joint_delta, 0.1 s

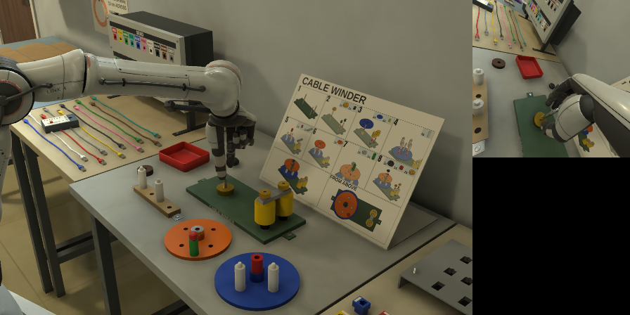R joints 33 15 89 17 70 -91, 627 -216 88, 1 0 -100, 91 41 1, 41, tips 21 35 176, 33 97 178, 9 98 178, -15 59 81, -32 59 73. Torso joints 307. Base. Camera -356 -873 700, 76 48 -45, 52 -85 -2

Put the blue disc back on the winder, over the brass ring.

R501494433451577522501t500500500i500500500m500500500r501499507l501498507 B500500500
